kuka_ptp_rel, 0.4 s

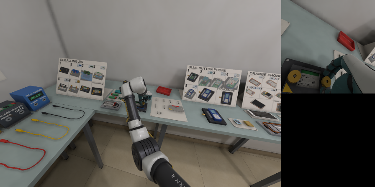R joints 64 -9 72 -35 -99 40, 672 -234 43, 0 0 -100, 67 -74 0, 27, tips 14 25 124, 24 67 125, 6 67 126, -10 43 56, -22 42 50. Torso joints 202. Base. Camera 171 -31 461, 80 -29 -53, -31 -95 5

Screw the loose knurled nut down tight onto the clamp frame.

PTP_REL {A1 1.90, A2 -1.06, A3 -4.10, A4 -0.61, A5 1.44, A6 1.84}
GRIP(27.4)
SET_middle({middle_x 1.0, middle_y 0.9, middle_z 0.0})
SET_ring({ring_x 0.3, ring_y -1.4, ring_z 5.7})
SET_little({little_x 0.7, little_y -2.2, little_z 7.8})
